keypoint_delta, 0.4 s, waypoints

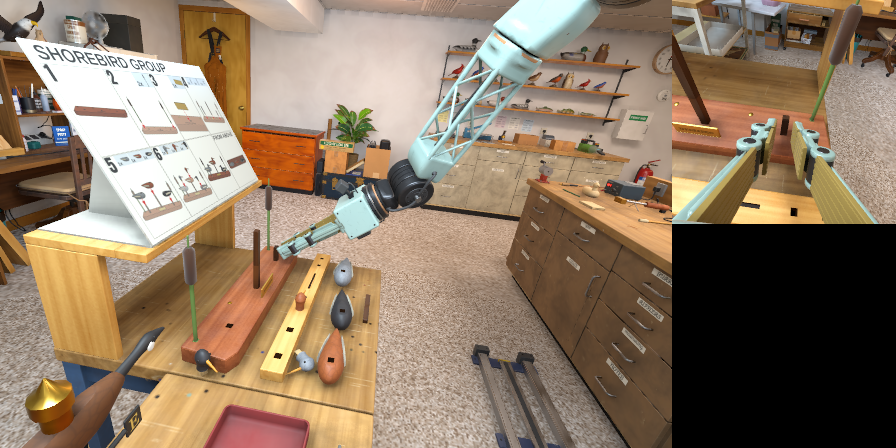R -84 379 763, -80 60 10, 14 2 99, 24. Camera 1254, 3 37 93, 100 -9 0

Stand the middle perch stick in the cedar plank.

R552484508531507423492505429
